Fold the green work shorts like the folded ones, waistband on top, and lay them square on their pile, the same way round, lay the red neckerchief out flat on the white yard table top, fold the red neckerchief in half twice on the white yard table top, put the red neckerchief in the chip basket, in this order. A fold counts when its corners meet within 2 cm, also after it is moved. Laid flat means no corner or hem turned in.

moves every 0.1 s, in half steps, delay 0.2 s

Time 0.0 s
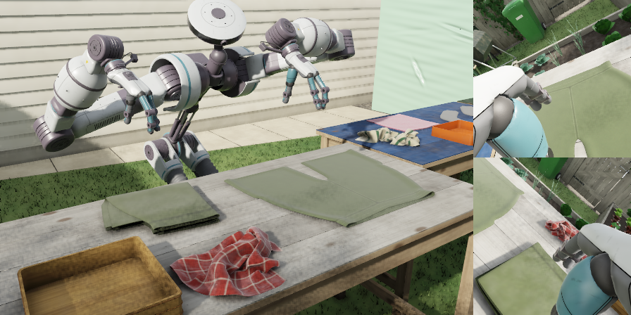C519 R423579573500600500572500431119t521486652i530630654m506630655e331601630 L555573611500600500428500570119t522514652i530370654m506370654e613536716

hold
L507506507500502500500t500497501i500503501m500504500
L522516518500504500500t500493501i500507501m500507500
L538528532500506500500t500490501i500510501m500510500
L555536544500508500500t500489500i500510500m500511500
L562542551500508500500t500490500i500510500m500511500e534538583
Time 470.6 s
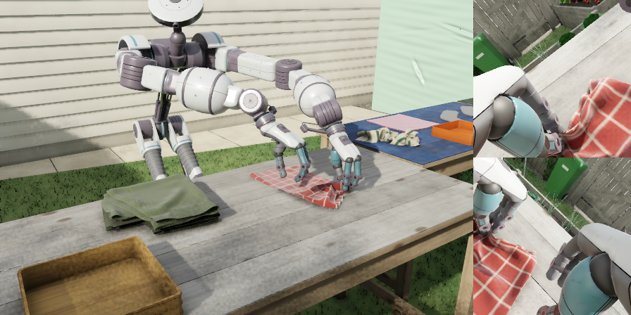C519 R540619558506600492575490434040t522527653i530588654m506588655e414548626 L585634568506599492459510590000t523455654i531436655m507440653e557564710

Lt502472489i498519492m500505497
Lt500491495i499498499m499490500
Lt499513499i499482500m499476501
Lt499522500i499477500m499470502
Lt499526502i500478500m500477501
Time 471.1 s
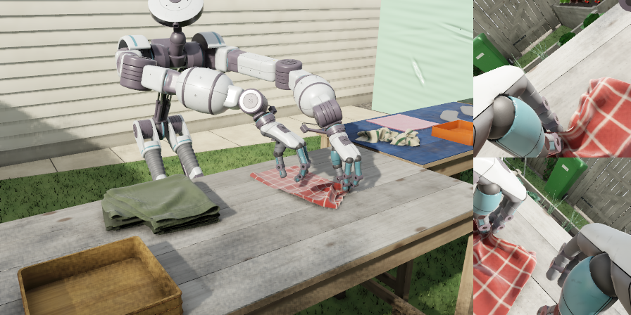C519 R540619558506599492575490434040t522527653i530588654m506588655e414548626 L585635568506599492459510590000t522453652i530434655m506435653e558564710

Lt499513501i500485499m500489500
Li500493499
Lt500499500
Lm500501500
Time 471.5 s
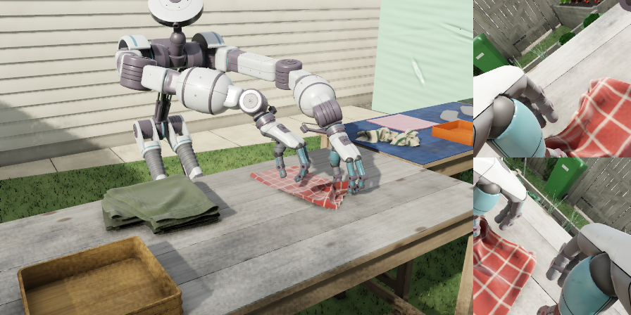C519 R540619558506600492575490434040t522527653i530588654m506588655e414548626 L585635568506599492459510590047t521476653i530410655m506408654e558564710

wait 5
R496498499 L500492500500502500500
R486494500 L500478500502504501500
R471492499499502502500 L502458504502508501500e509476504
R453490501e451478490 L500442510503512502500e515468510
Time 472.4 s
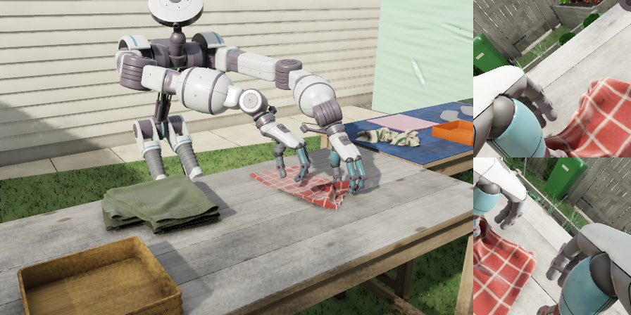C519 R540619558506600492575490434040t522527653i530588654m506588655e414548626 L585634568506599492459510591046t521475653i530408654m506409654e558564710

R440490504500502500500e438476488 L498434516502514504500e523468523
R431490507502504501500e428478488 L493436524502516504500e530472531
R431494510e428482491 L491446530500516503500
R435496513502504501500e433486491 L487462532500518503500
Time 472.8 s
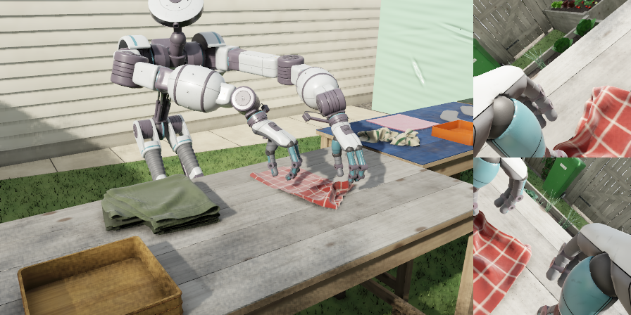C519 R532617558505599491574490434040t522527653i530588654m506588655e405544624 L585624570505600493466508594046t521475653i530408654m506409654e560559712

R444498514e440486494 L483480534502522504500
R456502513504502501500 L480494535503526502500
R465498512 L473498538504530501500
R465500512 L469502544506532502500
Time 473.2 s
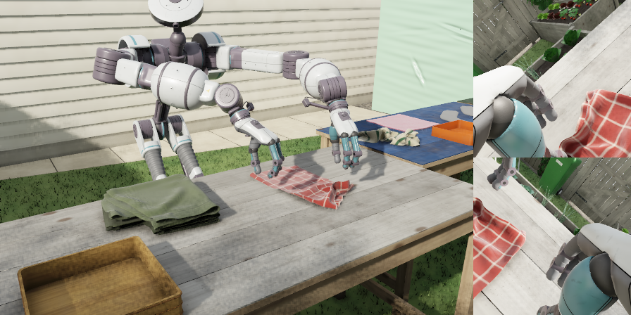C519 R519616560505600491572491432040t522527653i530588654m506588655e391541622 L583616577502600493478507597046t521475653i530408654m506409654e567556720

R465502515 L461504551506532502500
R465500512502502501500 L457502553503532502500e529506542
R468500514 L455504554503530502500
R471500514 L456502552504528501500
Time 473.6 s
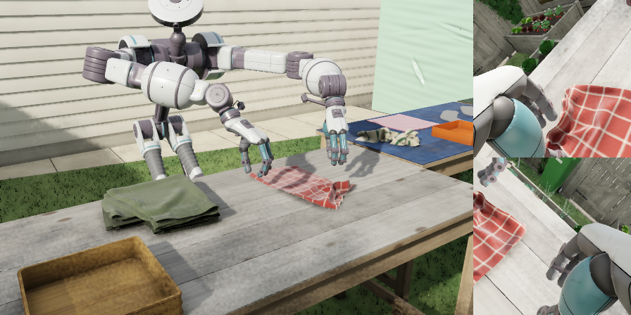C519 R511616563505600493572491431040t522527653i530588654m506588655e383540622 L577616585501600496499504600046t521475653i530408654m506409654e573557728

R472500515502500501500 L453504552506530502500
R472500512e477490501 L453504552506530502500
R477500515 L453506550503532502500
R480500515 L454506548503532502500e513506526
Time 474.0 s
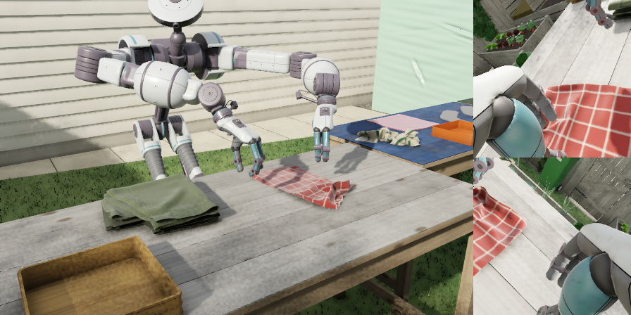C519 R505616566504600493571492430040t522527653i530588654m506588655e377540622 L568616596501600498519502598046t521475653i530408654m506409654e578558736

R482502514502502501500 L452510547503532502500
R484500513 L452512544503532502500
R485500514 L450520543502534501500
R484500513 L454522541502534501500
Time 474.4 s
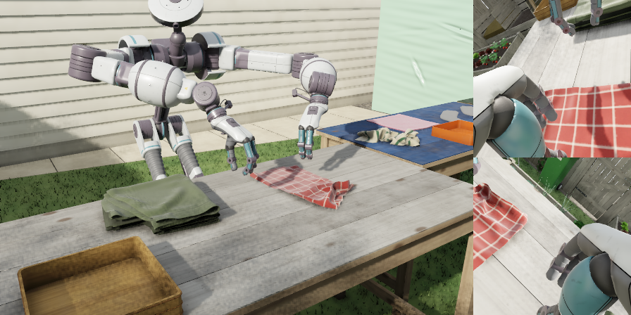C519 R501616569504600494571493430040t522527653i530588654m506588655e372538622 L558617606501600499540501592046t521475653i530408654m506409654e581560742

R486500512 L452526540502532501500
R487500511500502500500 L452530537502532501500e501516506
R490502510 L454532534502532501500
R491502509 L459528527502528501500
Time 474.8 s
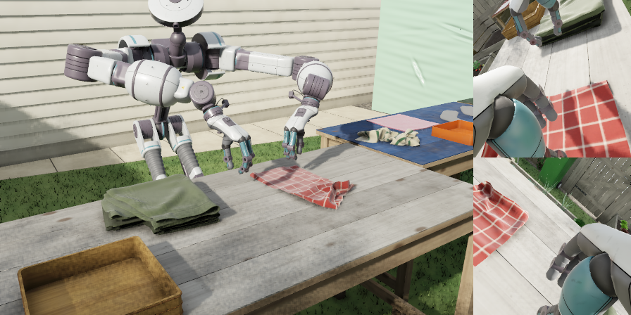C519 R498616571504600494571493430040t522527653i530588654m506588655e368538623 L549621614500600499560500580046t521475653i530408654m506409654e582564746

R494500505 L466524520502522501500
L475518514502516501500
R499500502 L485512511502510501500
L494504505500506500500
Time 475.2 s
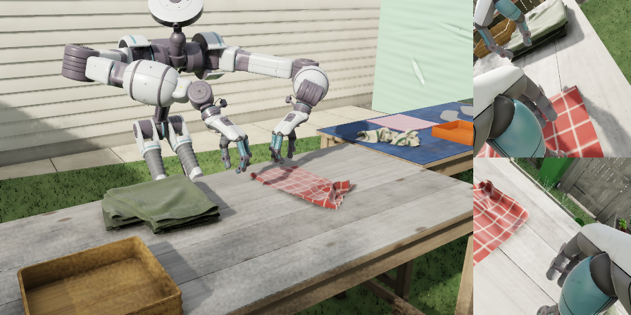C519 R496616573504600494570493429040t522527653i530588654m506588655e366538623 L540627620500600500574500567046t521475653i530408654m506409654e582568746

hold
hold
hold
L500506500t500497500i500503500m500503500
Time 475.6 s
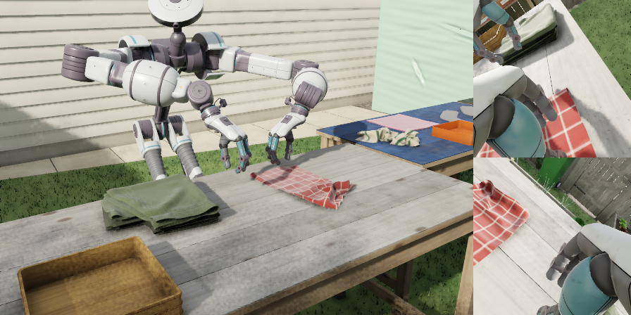C519 R496616573504600494570493429040t522527653i530588654m506588655e366538623 L539628622500600500578500563046t521475653i530408654m506409654e582569746

L500512503i500501500m500501500
L502518504t501487498i500507499m500504499
L504520505500498500500t500499500i500501500m500501500
L504522505t500496499i500502500m500502500
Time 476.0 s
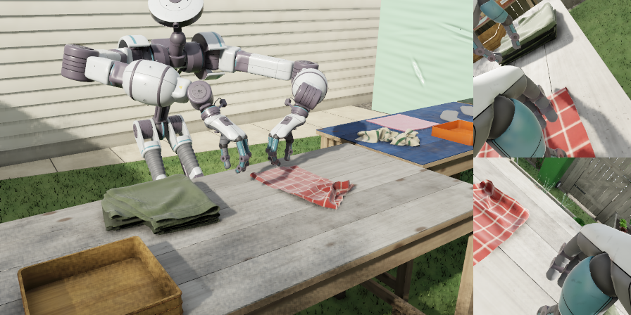C519 R496616573504600494570493429040t522527653i530588654m506588655e366538623 L539630622500600500578500563042t521473653i530410654m506411654e582570746

L504524505t500505501i500499501m500500501
L504522505e500506503
L505518503e500504503
L503512502e500502503
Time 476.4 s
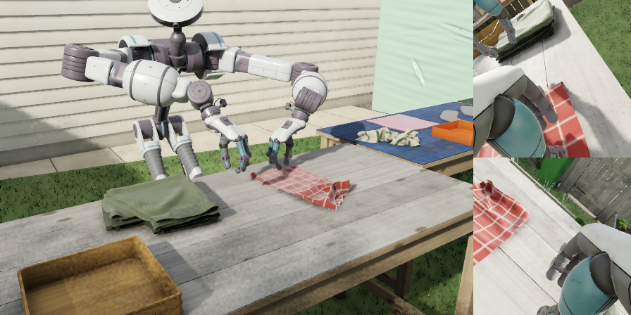C519 R496616573504600494570493429040t522527653i530588654m506588655e366538623 L539634623500600500577500564037t522470653i529412654m506412655e582572747

L502508504e500504503
L500504503e502500501
hold
hold
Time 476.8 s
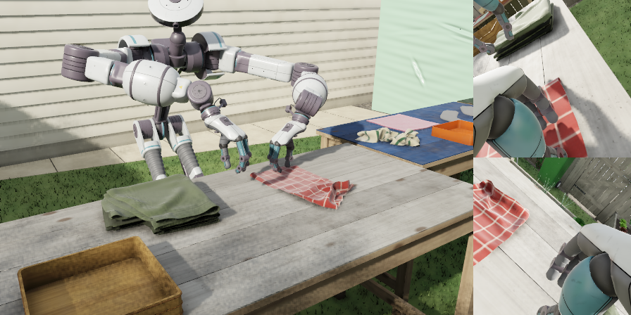C519 R496616573504600494570493429040t522527653i530588654m506588655e366538623 L540636623500600500577500564039t522472653i529412655m506412655e582572748

hold
L500500500
L500502500
L500506500
L500508500
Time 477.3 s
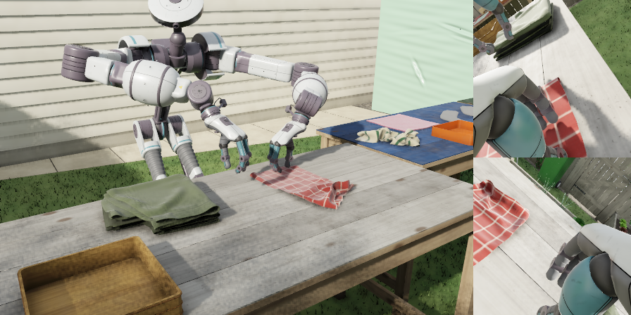C519 R496616573504600494570493429040t522527653i530588654m506588655e366538623 L540637623500600500577500564039t522472653i529412655m506412655e582572748

L500508500
L500508500
L500508500
L500510500
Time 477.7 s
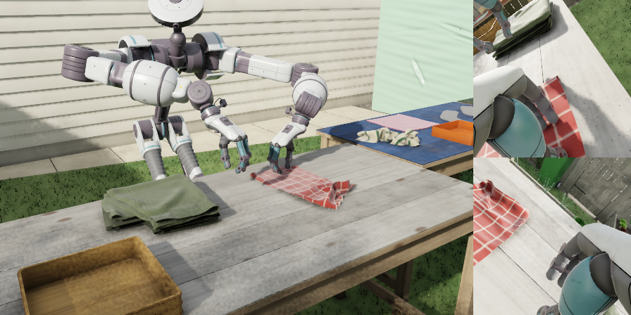C519 R496616573504600494570493429040t522527653i530588654m506588655e366538623 L540638623500600500577500564039t522472653i529412655m506412655e582573748

hold
L500510500502500501500t499500500
Li501500500
hold
hold
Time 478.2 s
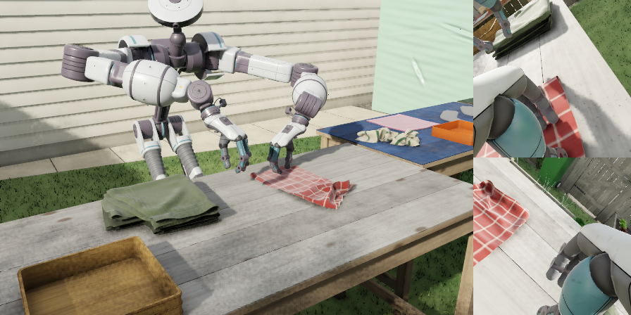C519 R496616573504600494570493429040t522527653i530588654m506588655e366538623 L540638623500600500577500564039t522472653i529412655m506412655e582573748

L502510501t500496500i500504500m500504500
L505510503t500494500i500505500m500506500
L507510505
L507510505t500494500i500505500m500506500
L507510505500500500500t500495500i500505500m500506500
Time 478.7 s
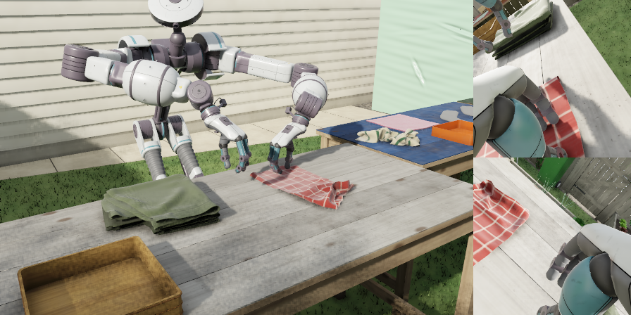C519 R496616573504600494570493429040t522527653i530588654m506588655e366538623 L540638624500600501577500564035t522470654i530415655m506416655e582573748

L507510505t500495500i500505500m500506500
L505510506501500498500t499495500i500506500m500506500
L505510506t499495500i500506500m500506500
L507510505t499494500i500506500m500506500
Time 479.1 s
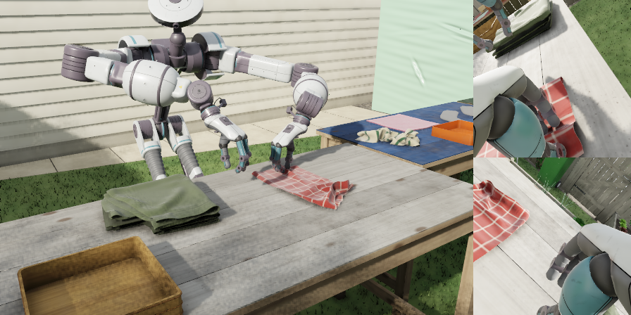C519 R496616573504600494570493429040t522527653i530588654m506588655e366538623 L541638624500600501577499564023t522465654i530420655m506423655e582573749

L507510505t500494500i500506500m500506500
L507510505t500494500i500506500m500506500
L505510506501500498500t500494500i500506500m500506500
L505512506t500493499i500506499m500506499
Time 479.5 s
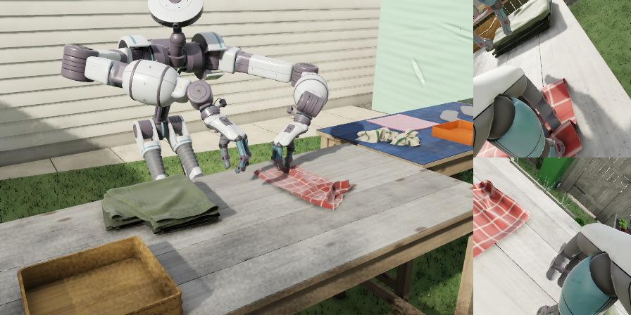C519 R496616573504600494570493429040t522527653i530588654m506588655e366538623 L542638625501600501577499564010t521459654i530427655m506430655e582573749

Lt500493499i500507499m500507499
L503510502t500493499i500504499m500505499
Lt501487496i499508497m500505498
L502512501t503475491i499516494m501509495
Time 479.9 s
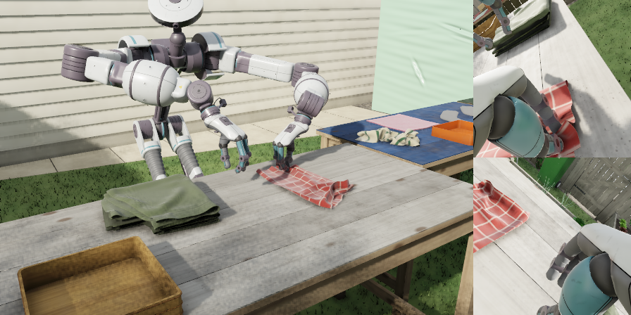C519 R496616573504600494570493429040t522527653i530588654m506588655e366538623 L543638626501600501577499564000t521454654i530432655m506435655e583573750

Lt504466485i499522490m501512493
hold
L502510501
Lt505467486
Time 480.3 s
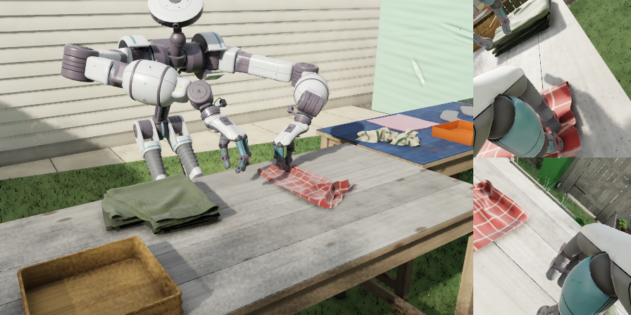C519 R496616573504600494570493429040t522527653i530588654m506588655e366538623 L543638626501600501577499564000t521453654i530434655m505436655e583573750

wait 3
L501500498
hold
L501492496
L498484496
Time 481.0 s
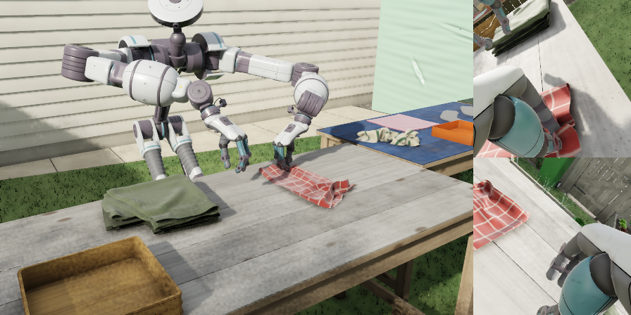C519 R496616573504600494570493429040t522527653i530588654m506588655e366538623 L543638626501600501577498564000t520453654i527433655m504437655e583573750

L498474496499500502500
L498476496
L498478496
L498482496
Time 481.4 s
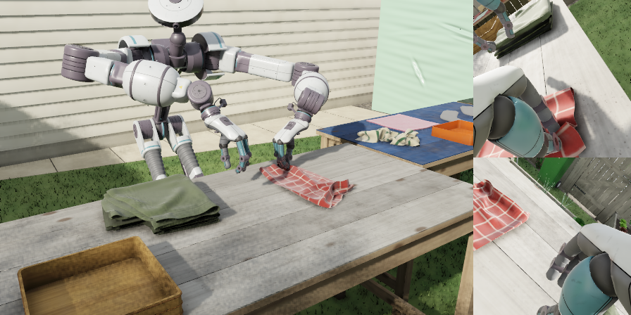C519 R496616573504600494570493429040t522527653i530588654m506588655e366538623 L543634625501600501577499564000t520453654i527433655m504437655e583572750

L498486496502502501500
L500490497
L498494499499500502500
L500498500
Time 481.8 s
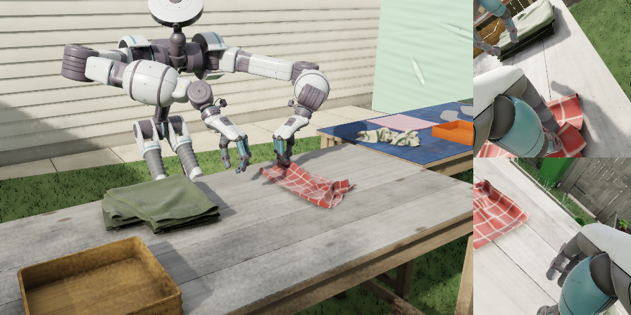C519 R496616573504600494570493429040t522527653i530588654m506588655e366538623 L542631624500600501577499563000t520453654i527433655m504437655e583571749

hold
hold
hold
L498494499
L500488497
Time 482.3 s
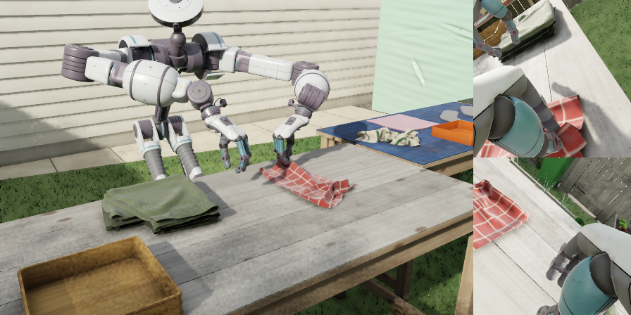C519 R496616573504600494570493429040t522527653i530588654m506588655e366538623 L542631624500600501577500564000t520453654i527433655m504437655e583571749

L501478496
L502476497e501484496
L503474495e501482496
L503474495e501484496
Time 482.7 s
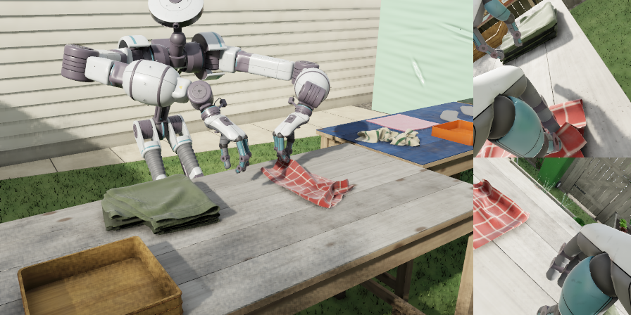C519 R496616573504600494570493429040t522527653i530588654m506588655e366538623 L542628624500600500577500564000t520453654i527433655m504437655e583570749

L505472493500502500500
L506472495
L509474494500504500500
L511476495
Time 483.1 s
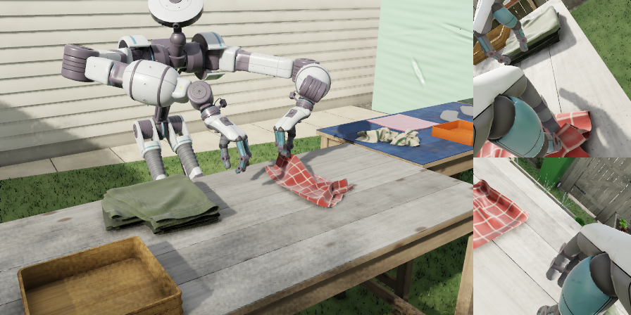C519 R496616573504600494570493429040t522527653i530588654m506588655e366538623 L543622623500600500578500563000t520453654i527433655m504437655e583567748

L512476494
L512476494500502500500
L512478494
L511482495501502498500
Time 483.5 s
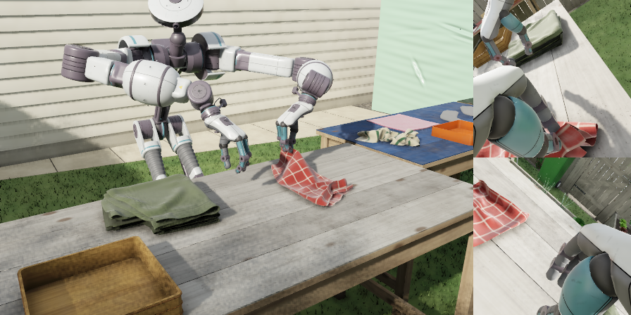C519 R496616573504600494570493429040t522527653i530588654m506588655e366538623 L545617622500600500578500562000t520453654i527433655m504437655e582565747

L505486496
L502490497
L503494500
L503498500
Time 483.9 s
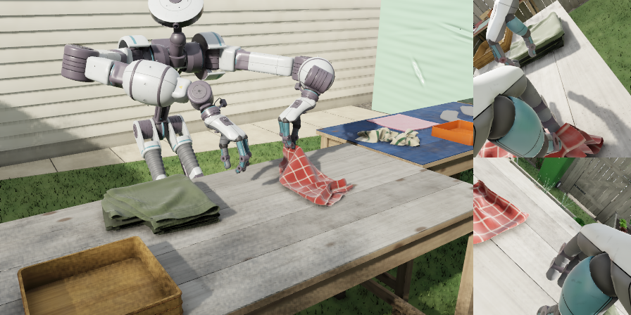C519 R496616573504600494570493429040t522527653i530588654m506588655e366538623 L547614621500600501579499561000t520453654i527433655m504437655e582564745

hold
hold
hold
R488494514497498498500t500502500i500499500m500498500 L494500505e503496507
R474490530493494495500 L486500512497502500500e506494512
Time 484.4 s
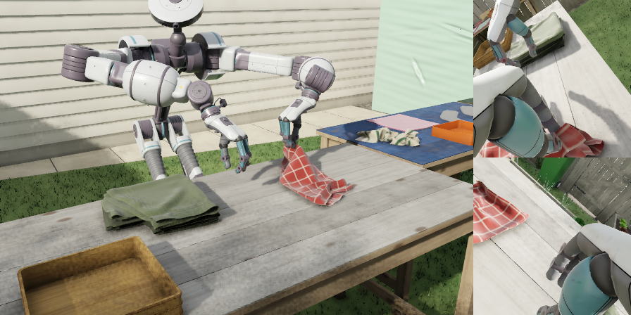C519 R496616573504600494570493429040t522527653i530588654m506588655e366538623 L547613621500600501579499561000t520453654i527433655m504437655e582564745

R456484548487488494500t500510499i500494499m500496499 L478500521
R448482559484486491500t500502500i500498500m500499500 L471500526
R447482568483484490500t500505499i500497499m500497499e406508522 L469502530
R450486570484484488500t500497500i500501500m500501500e408514526 L468502528e507506515
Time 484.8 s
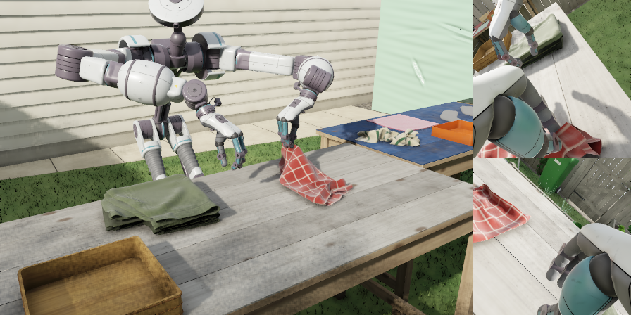C519 R492614578506599489573488432035t522530653i530587654m506586655e358538624 L545614623500600500580500560000t520453654i527433655m504437655e583563747

R452492571484482488500e412522528 L466504530e508502523
R453496570481482489500i500501501e415528530 L466502530e509498526
R456504572479480488500t500498501e421534532 L465504532e510496524
R462504574476480488500e425540533 L465502532e508498520
